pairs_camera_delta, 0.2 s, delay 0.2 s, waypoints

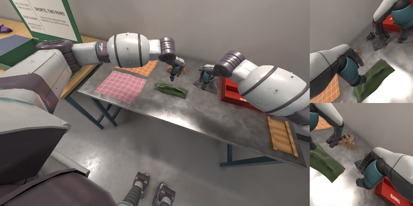R 306 -127 704, -1 58 82, 21 -80 57, 38, tips 21 29 153, 30 87 154, 6 87 154. L 134 -179 737, -3 58 81, -60 64 -48, 38, tips 21 -29 153, 30 -87 154, 6 -87 154. Base. Head 24 57. Camera 671, 0 -54 -84

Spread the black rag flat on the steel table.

R: position x=+50 y=-8 z=+5 rotation rx=+0.2 ry=+0.1 rz=+0.1 grip=-1 thumb thumb_x=+0 thumb_y=+0 thumb_z=+0 index index_x=+0 index_y=-1 index_z=+0 middle middle_x=+0 middle_y=+0 middle_z=+0 | L: position x=+60 y=-8 z=+5 rotation rx=-0.4 ry=-1.0 rz=-0.9 grip=-1 thumb thumb_x=+0 thumb_y=+0 thumb_z=+0 index index_x=+0 index_y=+0 index_z=+0 middle middle_x=+0 middle_y=+0 middle_z=+0 | head pan=-0.1 tilt=+0.0
